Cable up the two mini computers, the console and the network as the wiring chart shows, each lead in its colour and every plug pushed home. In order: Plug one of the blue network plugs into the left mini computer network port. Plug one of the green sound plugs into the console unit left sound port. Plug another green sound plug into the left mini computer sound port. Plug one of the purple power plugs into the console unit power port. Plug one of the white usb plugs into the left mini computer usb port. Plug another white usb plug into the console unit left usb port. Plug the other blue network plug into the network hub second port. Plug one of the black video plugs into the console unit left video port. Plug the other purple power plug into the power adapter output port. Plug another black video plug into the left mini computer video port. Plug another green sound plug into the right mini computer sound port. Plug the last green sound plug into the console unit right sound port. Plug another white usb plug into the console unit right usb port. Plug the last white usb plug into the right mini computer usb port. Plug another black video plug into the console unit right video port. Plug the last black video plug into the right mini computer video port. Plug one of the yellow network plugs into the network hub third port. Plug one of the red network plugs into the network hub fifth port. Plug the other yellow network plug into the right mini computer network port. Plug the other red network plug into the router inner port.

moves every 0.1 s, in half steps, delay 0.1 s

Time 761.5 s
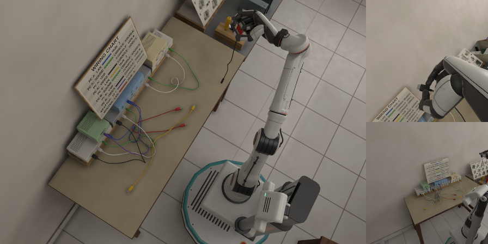C571 R571845474405532493493501600005t525546654i526582657m510564589r485561579l468560572e612884360

hold
hold
R493500502500494503500
R487502505500490506500
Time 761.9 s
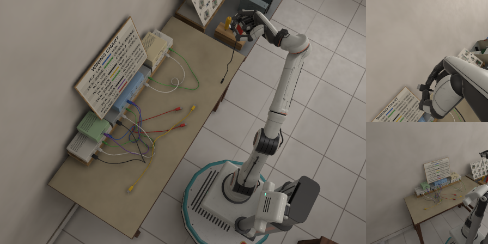C571 R571845474405531492492501600005t525546654i526582657m510564589r485561579l468560572e612884360

R482506510499486507500t501508498i501492497
R475506509500480508500t501507498i501493497
R471512514499476510500t501508497i501492496
R466516512498474511500t501509496i502491495
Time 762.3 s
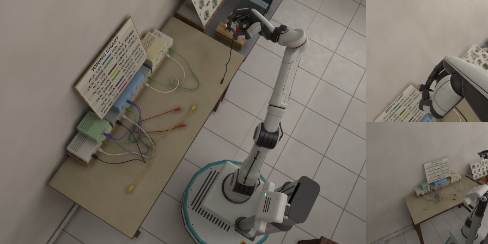C571 R566846476406526480480500598005t525546655i525582657m510564589r485561579l468560572e614887368

R466530507499474507500t501511496i502489495
R466542495500474506500t501510496i502490495
R463548481501480499500
R461550472504486493500t501512495i502488493
